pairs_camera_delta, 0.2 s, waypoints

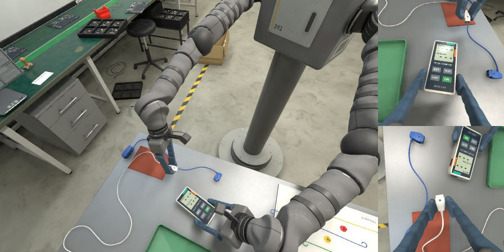R -67 151 680, 16 80 58, -24 60 -76, 20. L 58 291 615, -53 16 83, 61 -62 50, 65. Camera 696, -6 -59 -81

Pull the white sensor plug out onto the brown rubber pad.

R: position x=-27 y=-7 z=+11 rotation rx=-0.6 ry=-10.5 rz=-4.1 grip=-20 | L: position x=-21 y=-1 z=+2 rotation rx=-0.6 ry=-5.9 rz=-6.8 grip=-9
